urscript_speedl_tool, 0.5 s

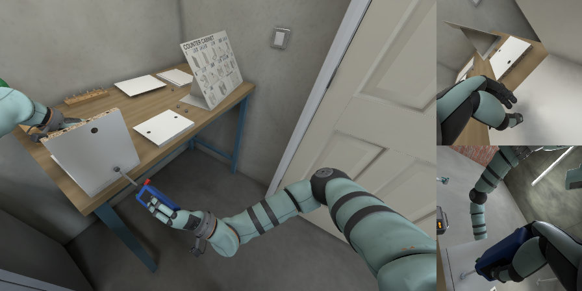R -132 395 211, -84 -4 55, -25 -86 -44, 37, tips 13 10 105, 19 59 106, 3 60 105. L -387 391 408, 0 100 0, -58 0 -82, 18, tips 13 -24 105, 20 -55 105, 6 -54 106. Base. Head -14 32. Camera 440, 3 68 73, 100 -5 0

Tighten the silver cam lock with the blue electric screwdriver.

speedl(in_tool([0.000, 0.000, 0.000, 0.00, 0.00, 0.00]), a=5) # right
rq_move(185) # right
set_thumb([0.000, 0.000, 0.000]) # right
set_index([0.000, 0.000, 0.000]) # right
set_middle([0.000, 0.000, 0.000]) # right
speedl(in_tool([0.002, -0.005, 0.037, 0.00, 0.00, 0.00]), a=5) # left
rq_move(200) # left
set_thumb([0.000, 0.000, 0.000]) # left
set_index([0.000, 0.000, 0.000]) # left
set_middle([0.000, 0.000, 0.000]) # left
set_base([0.000, 0.000, 0.000])
set_head([0.00, 0.00])
